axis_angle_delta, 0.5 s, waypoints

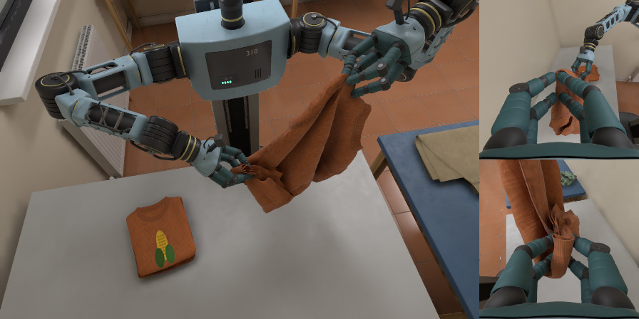R 470 -75 1145, 30 75 -60, 94 -35 2, 2, tips 16 -6 131, 19 12 132, -19 8 132, -19 -8 131. L 470 139 1381, 30 -86 -42, -94 -21 -26, 0, tips 19 4 132, 19 -11 132, -19 -8 132, -19 7 132. Base. Camera 810 -125 1753, -53 7 -84, 23 97 -6

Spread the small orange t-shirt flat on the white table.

right position: -0.1 0.1 -0.4; rotation: -0.53 0.74 -0.41 0.1; gripper: 0.0; thumb: 0.3 2.6 -1.6; index: 0.0 -3.9 -2.7; middle: 0.0 -3.7 -2.8; ring: 0.0 3.5 -2.6
left position: 0.0 0.0 0.0; rotation: -0.41 0.91 0.04 0.3; thumb: 0.0 -3.0 -2.1; index: 0.0 4.1 -3.1; middle: 0.0 4.1 -3.3; ring: 0.0 -4.0 -3.2
base: 0.0 0.0 0.0
